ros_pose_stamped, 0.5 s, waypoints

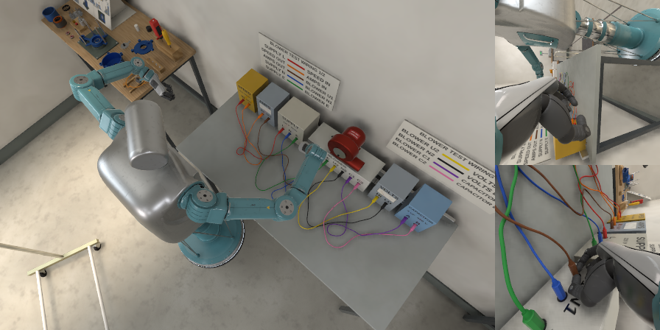R 621 -314 53, 56 -17 -81, -3 97 -23, 0, tips 17 38 105, 21 62 108, 6 45 62. L 380 424 140, 58 -27 -77, 42 91 0, 13, tips 17 -27 107, 17 -67 108, 6 -44 74. Base. Camera 22 -631 1358, 23 35 -91, 68 -72 -11
right_pose: {position: {x: 0.6211, y: -0.3142, z: 0.0532}, orientation: {x: -0.050, y: 0.950, z: -0.105, w: 0.290}}
right_gripper: {position: 0.0002}
right_thumb: {thumb_x: 0.0175, thumb_y: 0.0381, thumb_z: 0.1048}
right_index: {index_x: 0.0212, index_y: 0.0615, index_z: 0.1084}
right_middle: {middle_x: 0.0064, middle_y: 0.0451, middle_z: 0.0622}
left_pose: {position: {x: 0.3795, y: 0.4241, z: 0.1398}, orientation: {x: 0.203, y: 0.918, z: -0.073, w: 0.332}}
left_gripper: {position: 0.0130}
left_thumb: {thumb_x: 0.0173, thumb_y: -0.0272, thumb_z: 0.1066}
left_index: {index_x: 0.0172, index_y: -0.0667, index_z: 0.1079}
left_middle: {middle_x: 0.0064, middle_y: -0.0437, middle_z: 0.0743}
base: {forward: 0.0000, left: 0.0000, turn_left: 0.000}

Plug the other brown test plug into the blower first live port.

right_pose: {position: {x: 0.5856, y: -0.3119, z: 0.0489}, orientation: {x: -0.039, y: 0.941, z: -0.108, w: 0.318}}
right_gripper: {position: 0.0059}
right_thumb: {thumb_x: 0.0166, thumb_y: 0.0334, thumb_z: 0.1053}
right_index: {index_x: 0.0187, index_y: 0.0645, index_z: 0.1085}
right_middle: {middle_x: 0.0066, middle_y: 0.0442, middle_z: 0.0642}
left_pose: {position: {x: 0.3799, y: 0.4238, z: 0.1397}, orientation: {x: 0.203, y: 0.919, z: -0.073, w: 0.331}}
left_gripper: {position: 0.0132}
left_thumb: {thumb_x: 0.0172, thumb_y: -0.0271, thumb_z: 0.1066}
left_index: {index_x: 0.0171, index_y: -0.0665, index_z: 0.1079}
left_middle: {middle_x: 0.0064, middle_y: -0.0438, middle_z: 0.0744}
